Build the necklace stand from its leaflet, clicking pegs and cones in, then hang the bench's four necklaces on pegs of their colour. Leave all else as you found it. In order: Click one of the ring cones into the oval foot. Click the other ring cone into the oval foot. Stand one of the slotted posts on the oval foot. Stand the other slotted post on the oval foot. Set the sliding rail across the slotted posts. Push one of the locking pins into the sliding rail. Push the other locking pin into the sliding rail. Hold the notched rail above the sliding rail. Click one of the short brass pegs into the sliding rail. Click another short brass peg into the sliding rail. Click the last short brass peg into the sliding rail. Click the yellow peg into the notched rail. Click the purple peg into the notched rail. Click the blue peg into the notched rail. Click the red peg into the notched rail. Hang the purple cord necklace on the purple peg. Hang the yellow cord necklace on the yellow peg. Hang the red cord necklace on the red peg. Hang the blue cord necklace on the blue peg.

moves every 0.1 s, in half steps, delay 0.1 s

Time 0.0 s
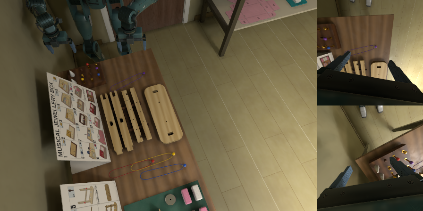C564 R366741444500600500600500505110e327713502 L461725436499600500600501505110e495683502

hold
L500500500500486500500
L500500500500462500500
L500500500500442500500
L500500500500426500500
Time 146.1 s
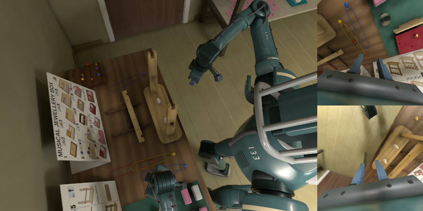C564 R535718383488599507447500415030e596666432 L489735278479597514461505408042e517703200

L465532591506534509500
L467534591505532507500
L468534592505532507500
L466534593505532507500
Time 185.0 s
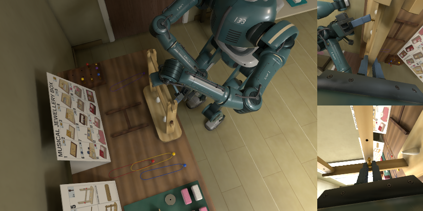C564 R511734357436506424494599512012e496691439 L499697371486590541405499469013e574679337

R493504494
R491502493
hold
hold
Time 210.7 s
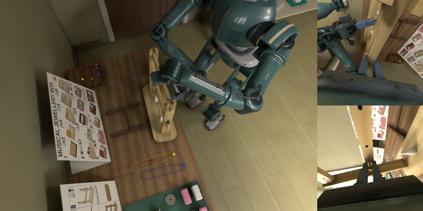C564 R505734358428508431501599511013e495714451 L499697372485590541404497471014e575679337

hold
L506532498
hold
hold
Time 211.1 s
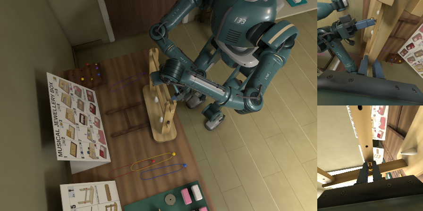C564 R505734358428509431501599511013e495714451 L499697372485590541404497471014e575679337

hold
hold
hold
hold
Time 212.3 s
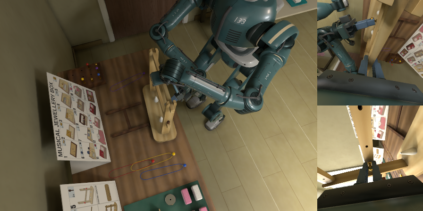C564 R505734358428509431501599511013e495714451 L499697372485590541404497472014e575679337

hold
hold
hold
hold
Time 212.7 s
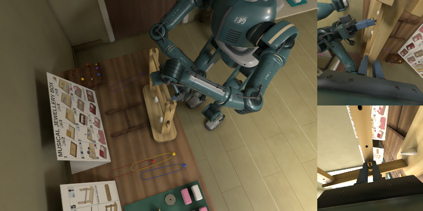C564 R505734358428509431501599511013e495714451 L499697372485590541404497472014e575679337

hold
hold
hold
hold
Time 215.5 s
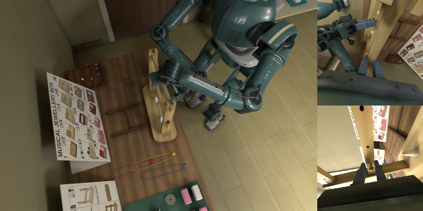C564 R504733358426507434500599511026e496714450 L499697371486590541404498471014e574679337

hold
hold
hold
hold
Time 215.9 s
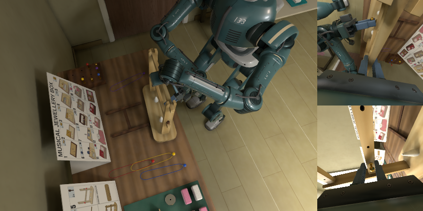C564 R504733358425507434500599510026e496714449 L499697371485590541404498471014e574679337

hold
hold
hold
hold
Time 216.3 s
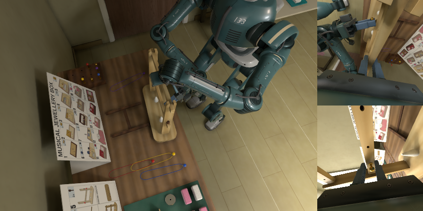C564 R504733358425507434500599510026e496714449 L499697371485590541404498471014e574679337

hold
hold
hold
hold
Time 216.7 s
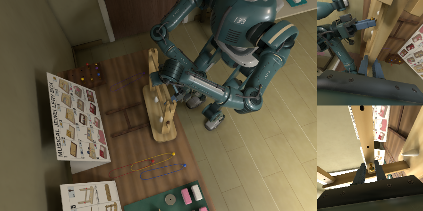C564 R504733358425507434500599510026e496714449 L499697371485590541404498471014e574679337

hold
hold
hold
hold
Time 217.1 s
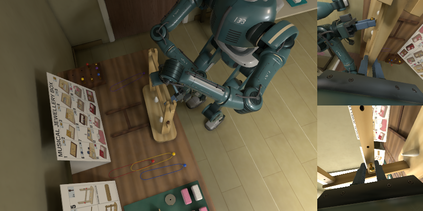C564 R504733358425507434500599510026e496714449 L499697371485590541404498471014e574679337

hold
hold
hold
hold
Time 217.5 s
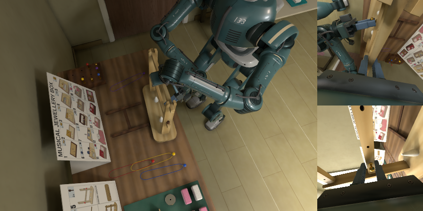C564 R504733358425507434500599510026e496714449 L499697371485590541404498471014e574679337

hold
hold
hold
hold
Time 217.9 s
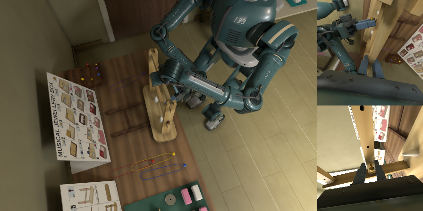C564 R504733358425507434500599510026e496714449 L499697371485590541404498471014e574679337

hold
R517504504e504498494
R533504508
R538502509
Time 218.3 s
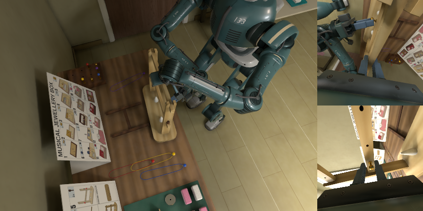C564 R507734358426507434500599510026e496714449 L499697371485590541404498470014e574679337

R533502506
R519502503
hold
hold
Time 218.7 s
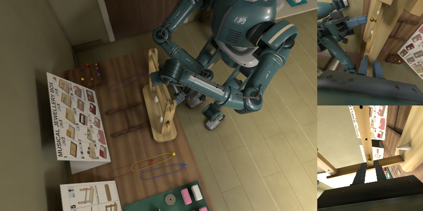C564 R512734360425507434500599510026e499716447 L499697371485590541404498470014e574679337

hold
R489510522502500499503
R479518549
R469526573500500500500e460504557
R466532587e456502567
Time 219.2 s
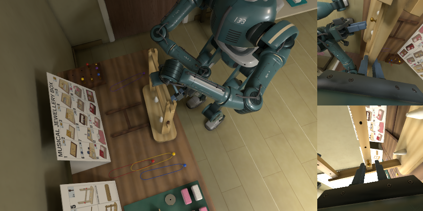C564 R509737370426507434500599511029e494717455 L499697371485590541404498470014e575679337

R469534596e460506574
R475536600e468510577
R478534601498504494500e477520589
R476532602496508489500e491540609
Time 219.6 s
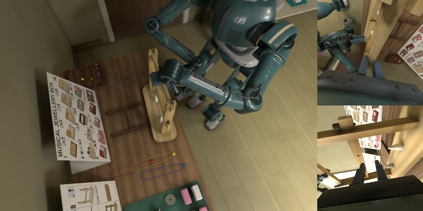C564 R503744392425508434502599510029e486719472 L499697371485590541404498470014e575679337

R465526602489516478500e499540617
R452518601483524468500e498518608
R435508590479530459500e491492598
R419504577476534451500e489476592
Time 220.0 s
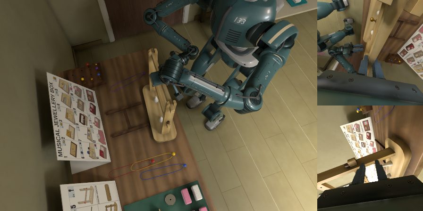C564 R493748414419520445525597497029e485723496 L499697371485590541404498470014e575679337

R406502561476536449500e490466584
R400500546476534451500e490458573
R396500530477532453500
R394500520478532455500
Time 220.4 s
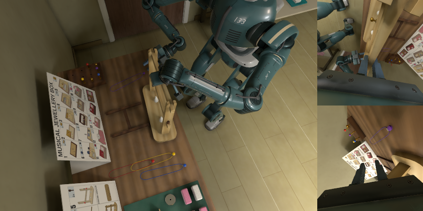C564 R474748424418540459552581474029e483717510 L499697371485590541404498470014e575679337

R394502510480530456500
R394506503481528458500
R393508497482528460500
R396510492482526460500e487476490
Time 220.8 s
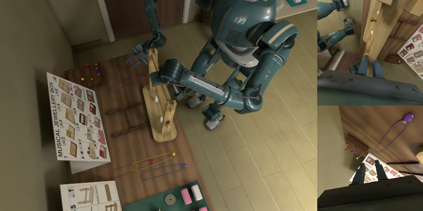C564 R448748426427562471566553447029e481708517 L499697371485590541404498470014e575679337

R397510485481524462500
R398512480482524466500
R401518477484522465500
R402518474485522467500
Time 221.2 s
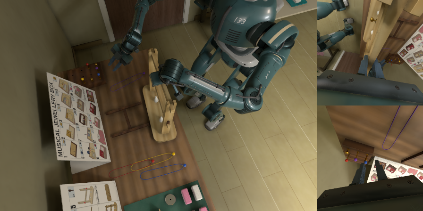C564 R425751422441576473566526429029e479706509 L499697371485590541404498470014e575679337

R405518473486520469500
R410518473488518470500
R424514476490516476500
R443512480491512482500
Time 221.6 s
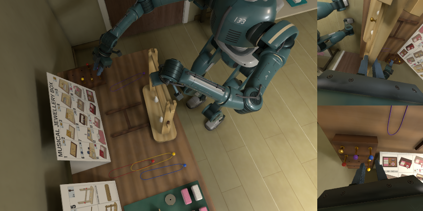C564 R406753417455585473557504418029e477705492 L499697371485590541404498470014e575679337

R470510488496506489500
hold
hold
hold
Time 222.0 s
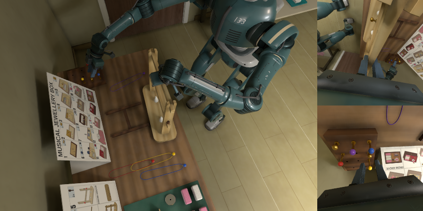C564 R402754416459587472555499416029e477704486 L499697371485590541404498470014e575679337

hold
hold
hold
R499504498
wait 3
R497520497
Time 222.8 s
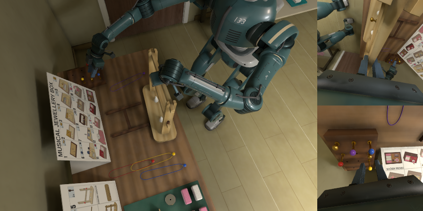C564 R402754416458587472555500417029e477704486 L499697371485590541404498470014e575679337

R493538494
R490542491
R489536489
R487532490
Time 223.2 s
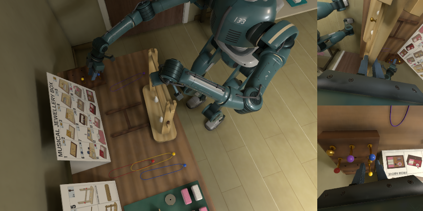C564 R401762415459587472555500417029e478706481 L499697371485590541404498470014e575679337

R488528492
R493516494
R497508497
hold
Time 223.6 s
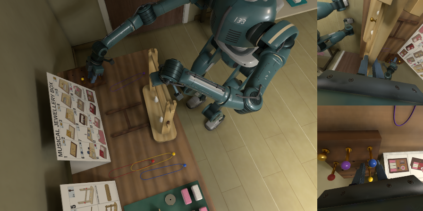C564 R399765414459587472555500417029e479707476 L499697371485590541404498470014e575679337

hold
R499500498501500502471
hold
hold
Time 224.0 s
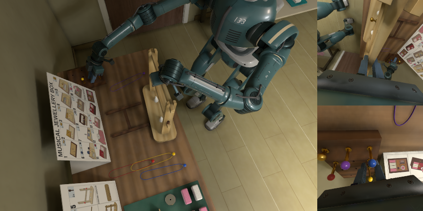C564 R399765414458586472555500417014e479707477 L499697371485590541404498470014e575679337

hold
hold
hold
R497486499
R500464500
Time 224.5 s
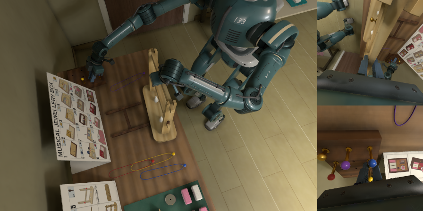C564 R400765414458586473555500417013e479707477 L499697371485590541404498470014e575679337

R507446508506492510500e486484553
R517438517512482525500
R529436525517474536500
R538434530521468543500
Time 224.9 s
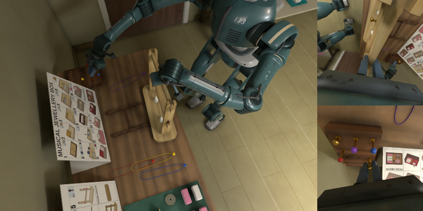C564 R403751417446580473563517424013e476704493 L499697371485590541404498470014e575679337

R546436529523466547500
R550442523524464549500
R554452517524464549500
R558460511522464551500
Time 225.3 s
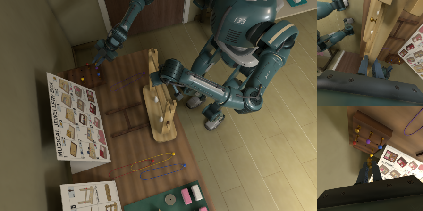C564 R414737423428562469567552448013e478701512 L499697371485590541404498471014e575679337

R566470504522464551500
R573478499524464551500
R581488494524464549500
R593496489522464549500e515504533
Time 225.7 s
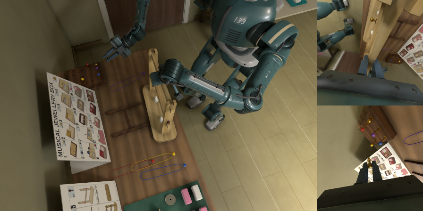C564 R431732424419538456551582476013e481701523 L499697371485590541404498471014e575679337

R599504489521468548500
R601508488520470544500
R604512485518472540500
R603516483517474536500
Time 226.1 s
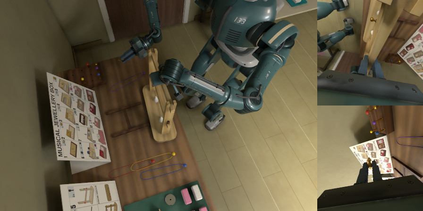C564 R453733422421518441524597498013e484705527 L499697371485590541404498471014e575679337

R602518481514478531500
R602516481513480527500e503530481
R604516480511484523500
R603514477510486520500
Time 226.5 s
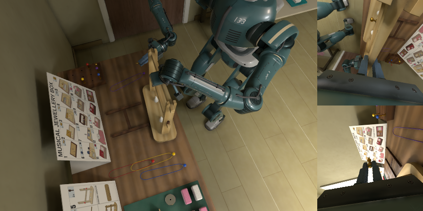C564 R474736419428509432504600509013e485710525 L499697371485590541404498471014e575679337

R600512471506490510500
R598508465501496504500
R591506453e520568415
R584502441e525564400
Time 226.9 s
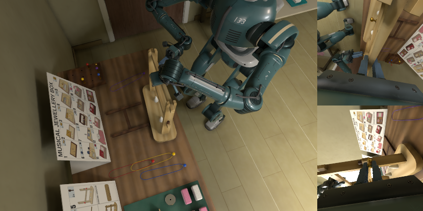C564 R496738413431506428496599512013e488722514 L499697371485590541404498471014e575679337

R571496424e529554394
R555494411e533542392
R534494401e529526398
R517494396e524512404
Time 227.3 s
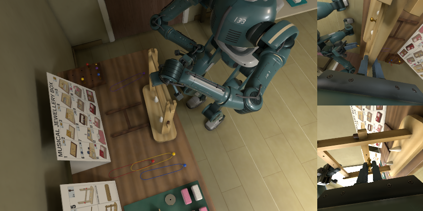C564 R511736396430506428496599512013e494734491 L499697371485590541404498471014e575679337

R507492398e522502414
R500492403e520496425
R485496430e509490453
R469498461
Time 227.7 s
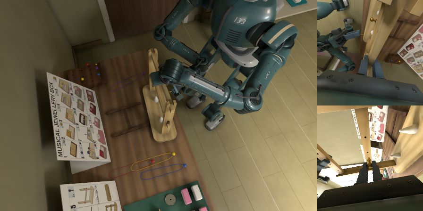C564 R512734375430506428496599512013e500736472 L499697371485590541404498471014e574679337

R470502484
R484502493
R495502498
hold
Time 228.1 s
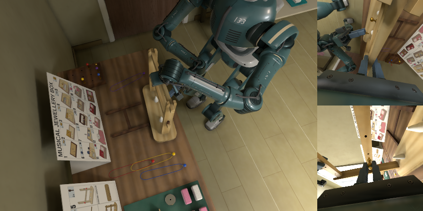C564 R508734372431506428496599512013e499734470 L499697371485590541404498470014e575679337

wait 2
R490502496503500501500
R482500492503500503500
R480500493
R484502493
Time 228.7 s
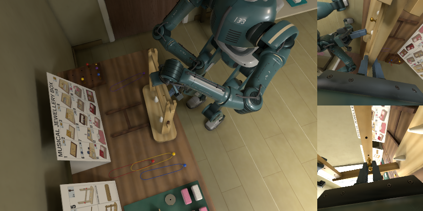C564 R506734371431506428495599513013e498733470 L499697371485590541404498471014e575679337

R485502495
R485502495
hold
hold
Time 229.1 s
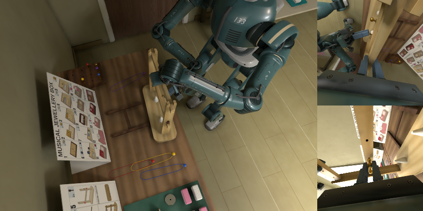C564 R504734371431506428495599513013e497733471 L499697371485590541404498470014e574679337

hold
hold
hold
hold
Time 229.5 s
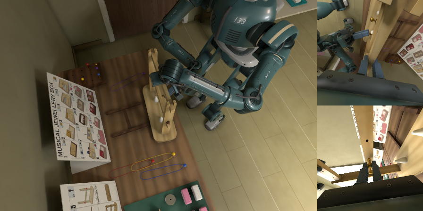C564 R504734371431506428495599513013e497732471 L499697371485590541405498470014e574679337

R490502497 L504532499
R486502497
R483502496500502500500 L506532498
R478502494 L506532500
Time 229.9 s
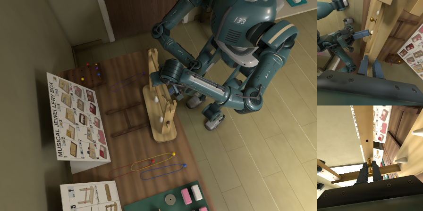C564 R504734371431506427495599513013e497732471 L499697371485590541405497470014e575679337

R472500494
R465498494 L507532502
R464500497
R469502497
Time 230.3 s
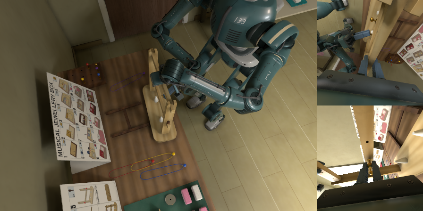C564 R502734370432506427495599513013e496732472 L499697371484590541405497470014e575679337

hold
R471502497 L508532499
hold
R470500495
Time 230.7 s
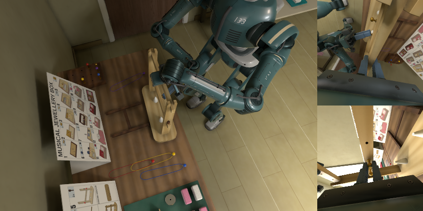C564 R502734370432506426495599513013e496732472 L499697371484590541405497470014e575679337

hold
hold
R471498497
hold
hold
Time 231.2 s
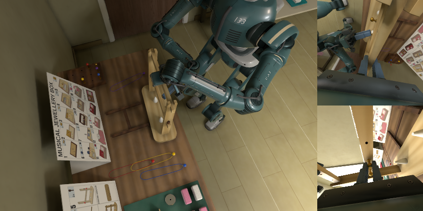C564 R502734370432507427495599513013e496732472 L499697371484590541405497470014e575679336

R480500497 L504532499
R490500497 L499532498
R495500498
R497500499500502500513 L501532497
R497500499500502500500
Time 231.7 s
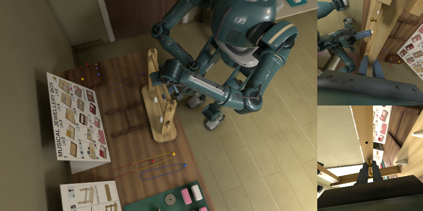C564 R502734370431506428495599513013e496732472 L499697371485590541405498470014e574679337

hold
hold
hold
hold
R524504508e505502496
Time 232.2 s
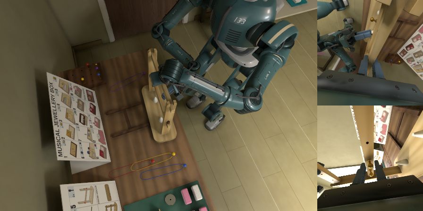C564 R502734370430506428495599513026e497732471 L499697371485590541405498470014e575679337

R545506521
R538516552500500500503
R515526580
R497530596
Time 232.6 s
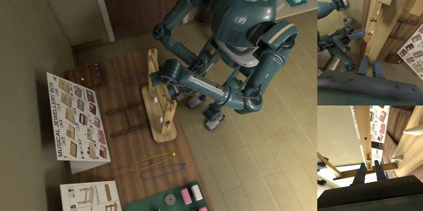C564 R509736379430506428495599513029e498735478 L499697371485590541405498470014e575679337

R487530598e478496591
R474530596e473484595
R462530595e477476599
R447528588496506495500e483470597
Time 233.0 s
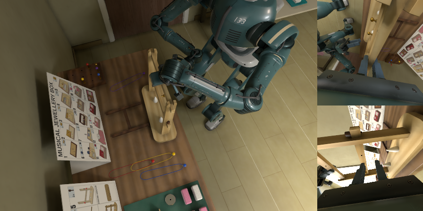C564 R505742400430506428495599513029e492733499 L499697371485590541405498470014e575679337

R433524580491512488500e488464589
R419518573484520476500e493466576
R408516567480530465500e496472562
R402514558476536460500e497474546
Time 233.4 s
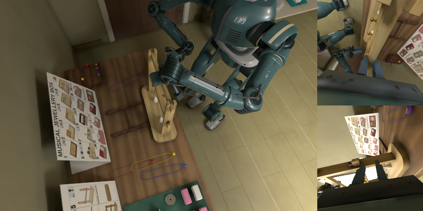C564 R490747418424510436509599504029e491725516 L499697371485590541405498470014e575679337

R400512551472538457500e495472536
R398510542472540455500
R400508535473540453500
R403508532473540453500
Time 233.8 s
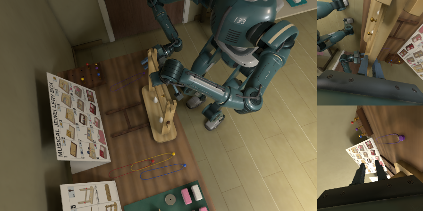C564 R468749428414526456539589477029e489720522 L499697371485590541405498470014e575679337

R401508528472540455500
R402508524472538455500
R404508523472538455500e485474500
R405508520473538453500
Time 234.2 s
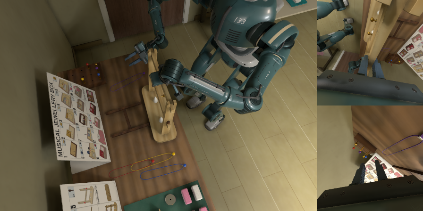C564 R449751434415545472553568450029e488716524 L499697371485590541405498470014e575679337

R405510516473538453500
R406512512471540453500
R406512512472538455500
R407510511473536455500
